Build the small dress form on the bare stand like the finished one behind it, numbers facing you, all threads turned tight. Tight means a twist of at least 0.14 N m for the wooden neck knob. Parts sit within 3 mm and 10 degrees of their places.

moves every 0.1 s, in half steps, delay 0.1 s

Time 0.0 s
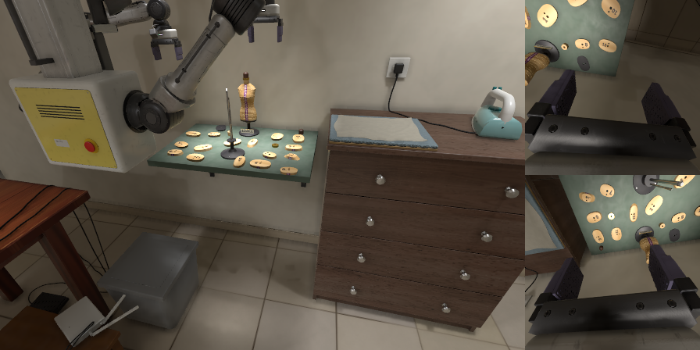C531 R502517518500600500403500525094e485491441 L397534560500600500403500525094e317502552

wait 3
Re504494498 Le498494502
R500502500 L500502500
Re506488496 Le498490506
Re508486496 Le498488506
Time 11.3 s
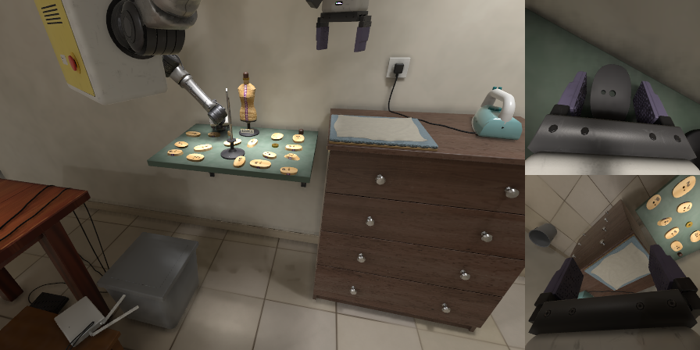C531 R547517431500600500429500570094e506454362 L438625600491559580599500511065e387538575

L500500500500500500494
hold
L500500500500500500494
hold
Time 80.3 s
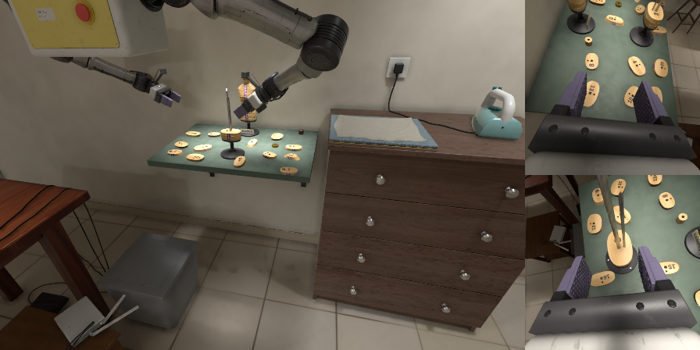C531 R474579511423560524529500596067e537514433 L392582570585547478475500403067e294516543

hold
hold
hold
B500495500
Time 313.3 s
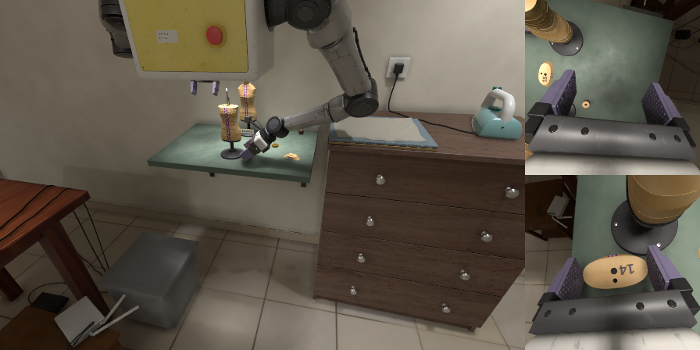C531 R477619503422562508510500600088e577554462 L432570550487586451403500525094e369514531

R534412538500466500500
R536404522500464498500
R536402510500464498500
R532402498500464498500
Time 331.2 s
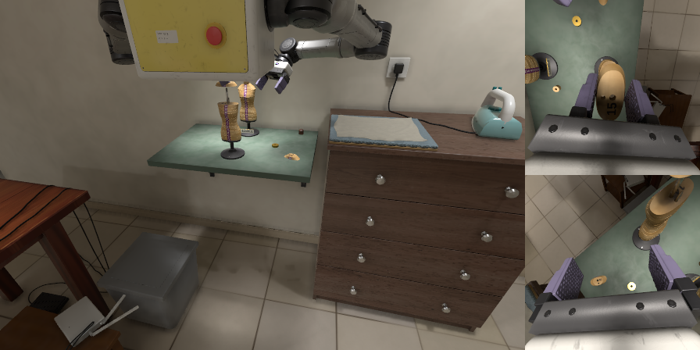C531 R503558516447568449430500572094e587517485 L465552516539591485464500407041e366520528

hold
hold
L500502500494498500500
L500506502490496500500
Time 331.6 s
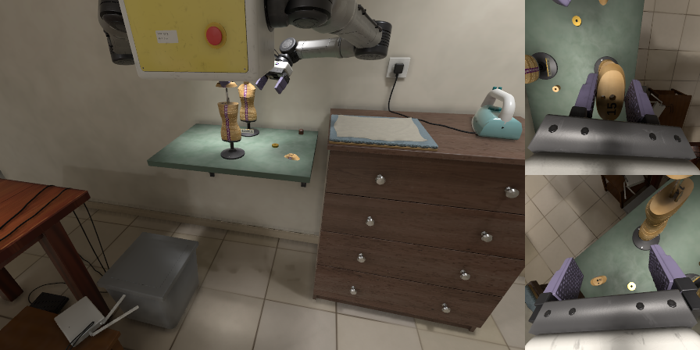C531 R503558516447568449430500572094e587517485 L465552516539591485464500407041e366520528

L498510502492496502500
L498512500
L500514500
L500512500
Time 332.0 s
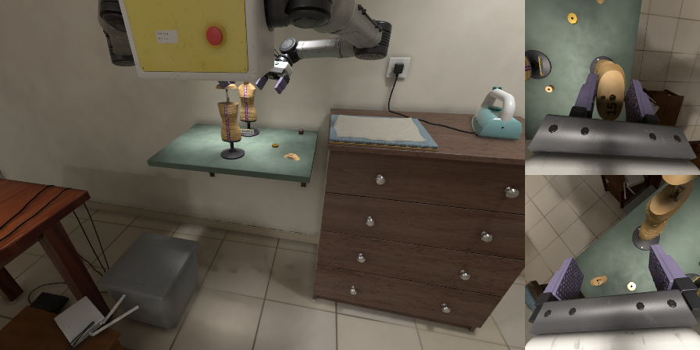C531 R503558516447568449430500572094e587517485 L465554516539590481467495406041e366521527

L500506500
L500502500
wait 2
L502502500
L502506500
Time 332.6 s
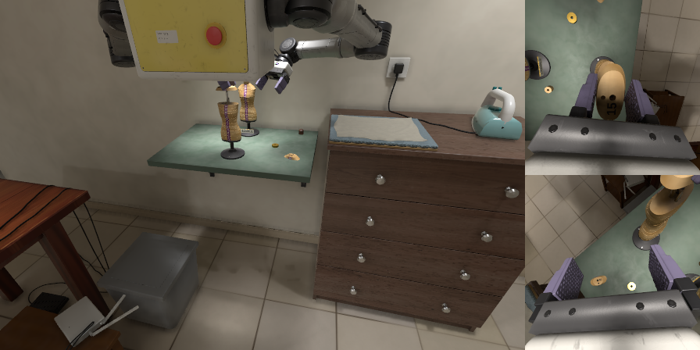C531 R503558516447568449430500572094e587517485 L465556516539590481467495406041e366522527

L500508500
L500510500
L500510500
L500510500
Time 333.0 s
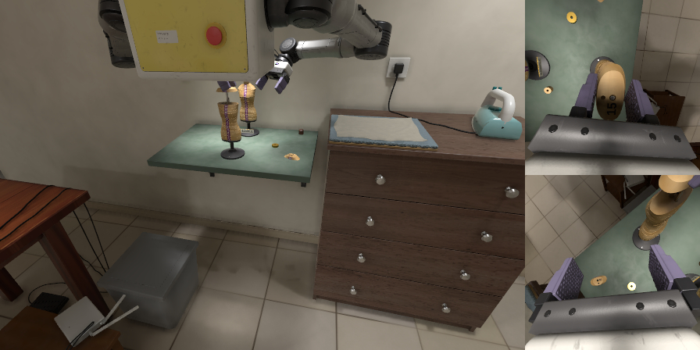C531 R503558516447568449430500572094e587517485 L465557516539590481467495406041e366523527

hold
hold
hold
L500516500
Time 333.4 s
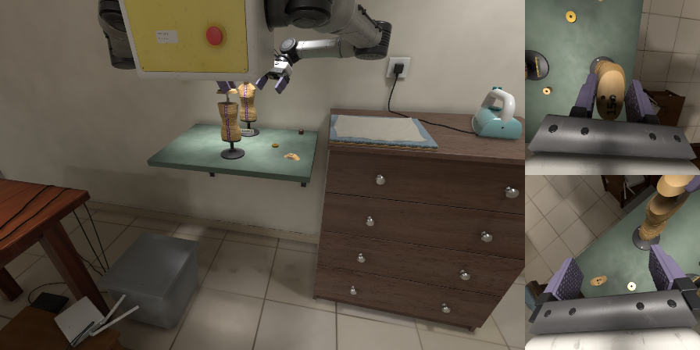C531 R503558516447568449430500572094e587517485 L465559516539590481467495406041e366523526

L500532500
L500540500
L500538500e498510494
L500530500
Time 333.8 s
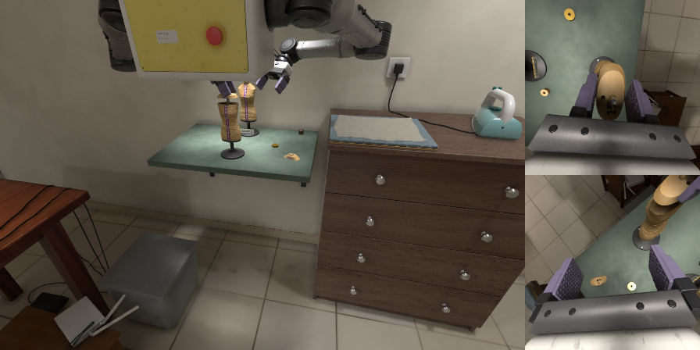C531 R503558516447568449430500572094e587517485 L465564516539590481467495406041e366526525

L500522500500500500511
L500512500
L500504500
hold
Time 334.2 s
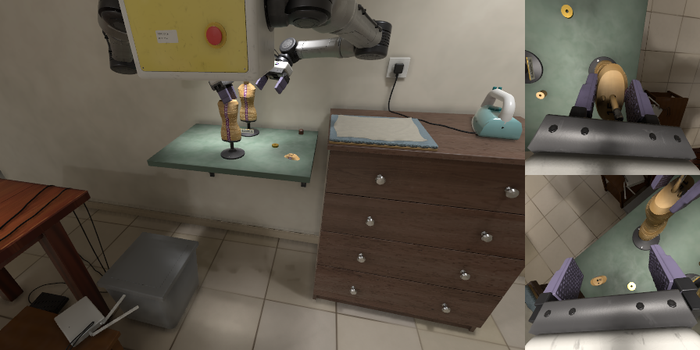C531 R503558516447568449430500572094e587517485 L465569516539590481466495406041e366527524

hold
hold
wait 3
R500502500e498494500 Le500496498
Re498488500 L500502500e500490494
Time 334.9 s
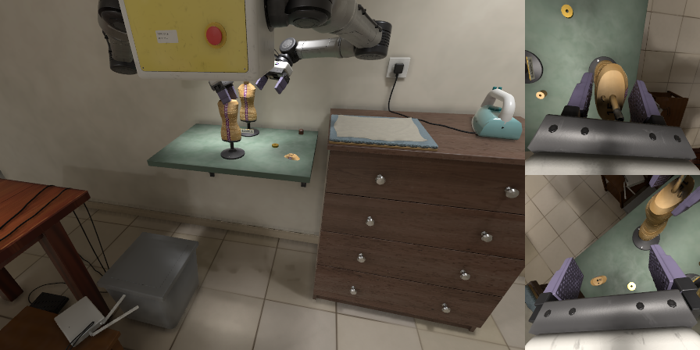C531 R503558516447568449430500572094e587517485 L465569516539590481467495406052e366527524

Re496484498 Le500484492
Re494484498 Le500480492
Re494482498 L500500500e500480492
R500500500e494484498 Le500482492
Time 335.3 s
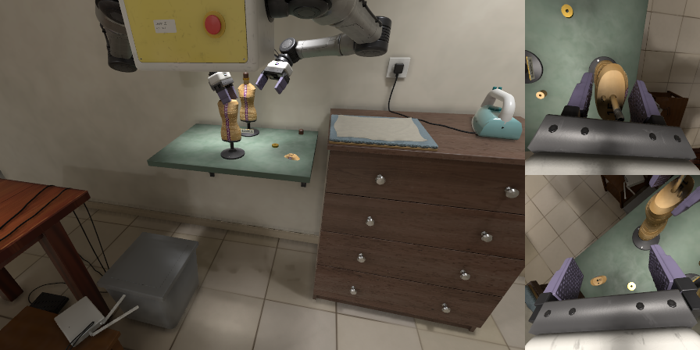C531 R503558516447568449430500572094e586513484 L465569516539590481467495406052e366524523

Re496484498 L500500500e500482494
Re496488500 Le500486496
L500498500
hold
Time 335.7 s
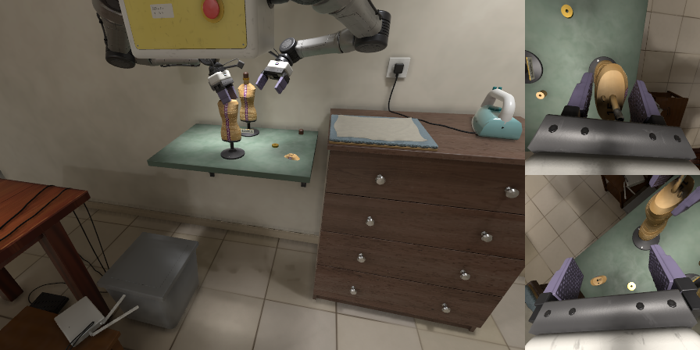C531 R503558516447568449430500572094e585510484 L465569516539590481467495406052e366520521

hold
hold
R500498500
L500500500
R502506498500498498494 L492496504502500498500
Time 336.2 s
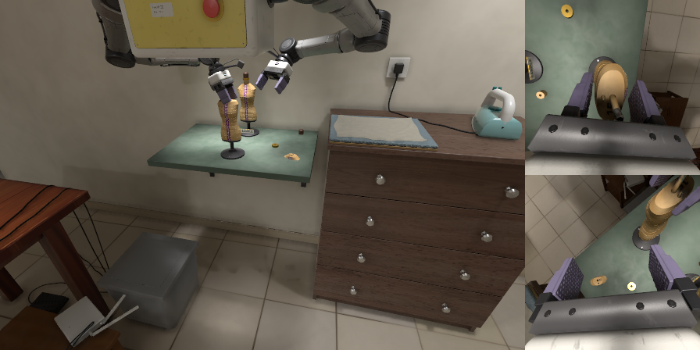C531 R503558516447568449430500572094e585510484 L465569516539590481467495406052e366520521

R508518494502490498500 L474488510504500498500
R514532490502480496500 L452482522506500496500
R520542484504472496500 L436480538506502496500
R522546484506468496494 L430486554504502496500
